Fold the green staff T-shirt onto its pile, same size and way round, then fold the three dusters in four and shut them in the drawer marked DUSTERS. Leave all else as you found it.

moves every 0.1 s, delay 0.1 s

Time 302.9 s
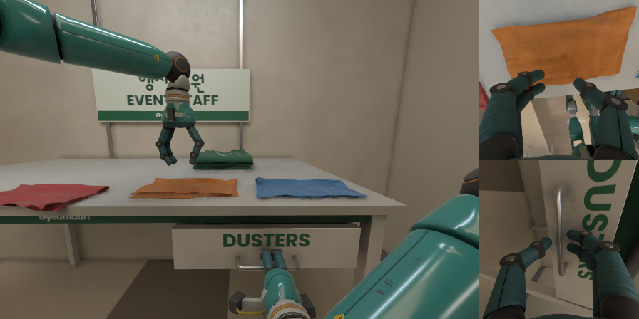C508 R518576331499531595500405531019t500482646i512518647m488518647e579518290 L460518359500600500599500484045t500532645i512470646m488470647e414463300 E500509

Rt500505500i500495500m500495500
Rt500505500i500495500m500495500
Rt500505500i500495500m500495500
Rt500505500i500495500m500494500
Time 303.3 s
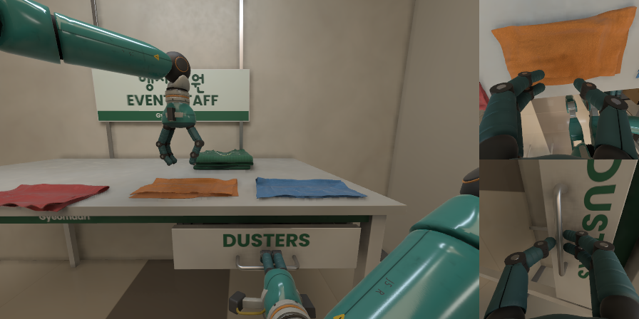C508 R518576331499531595500405531008t500488646i512513647m488512647e579518290 L460518359500600500599500484045t500532645i512470646m488470647e414463300 E500509

Rt500505500i500495500m500494500
Rt500505500i500495500m500494500
Rt500504500i500495500m500495500
Rt500505498i500497499m500496498
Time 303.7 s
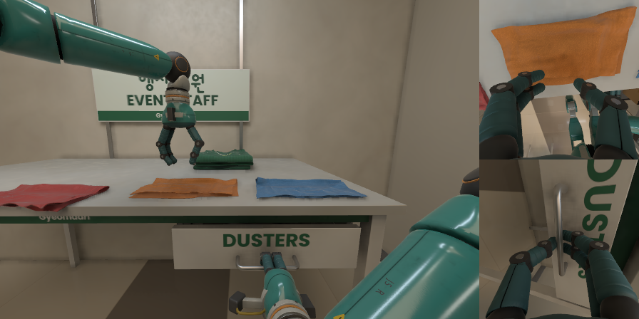C508 R518576331499531595500405531000t500492646i512508647m488507648e579518290 L460518359500600500599500484045t500532645i512470646m488470647e414463300 E500509

Rt500514492i500490495m500489494
Rt500522486i500484491m500482490
Rt500524485i500483491m500481490
Ri500484491
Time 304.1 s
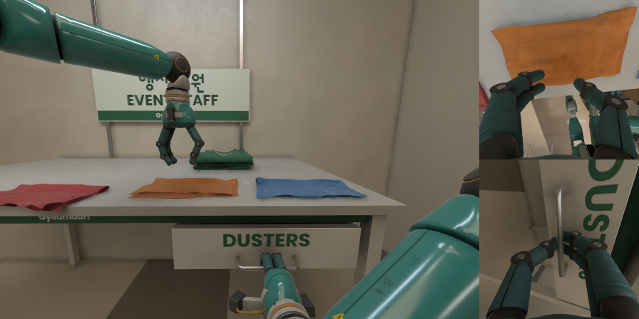C508 R518576331500531595500405531000t500496644i512504645m488504645e579518290 L460518359500600500599500484045t500532645i512470646m488470647e414463300 E500509

R499499496i500485492
R499499495
R499499493t500521487
R499498491
R499498489
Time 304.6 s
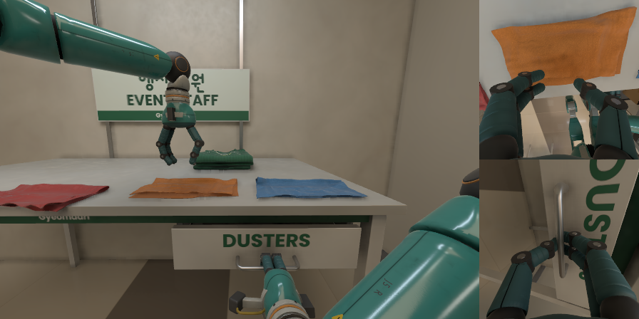C508 R518576331500531595500405531000t500497644i512504645m488504645e579518289 L460518359500600500599500484045t500532645i512470646m488470647e414463300 E500509

R499498489
R499498488
R499498487
R499498484e498502499
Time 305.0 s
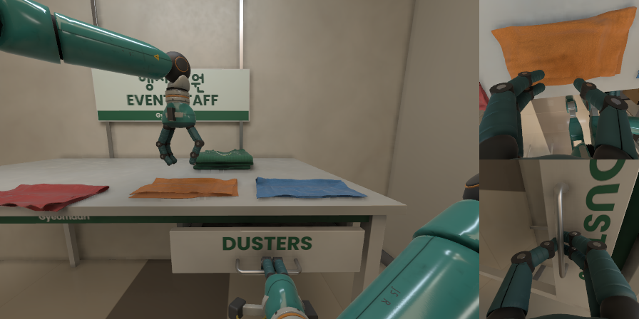C508 R518576328500531595500405531000t500496644i512504645m488504645e580519288 L460518359500600500599500484045t500532645i512470646m488470647e414463300 E500509

R499498483
R499498481
R499499480
R499498478
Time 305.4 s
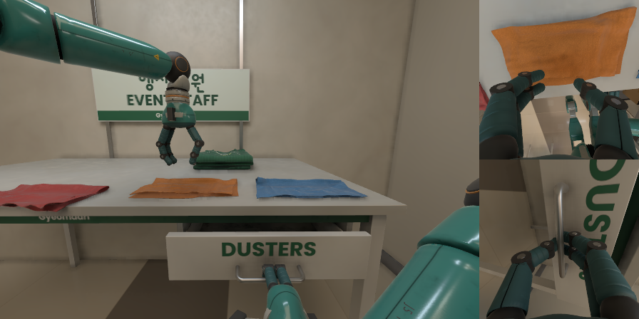C508 R518576322500531595500405531000t500497644i512504645m488504645e579521287 L460518359500600500599500484045t500532645i512470646m488470647e414463300 E500509

R499498477e497506496
R499498475
R499499475e501512490
R499499474e504517484
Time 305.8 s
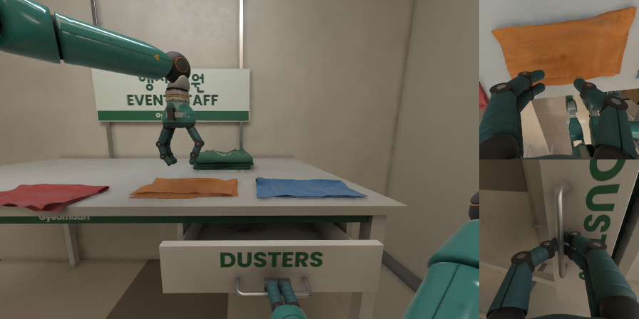C508 R518577314500531595500405531000t500497644i512504645m488504645e579525285 L460518359500600500599500484045t500532645i512470646m488470647e414463300 E500509

R499498473e506519481
R499498472e506519480
R499498473e506519479
R499499474e505518478
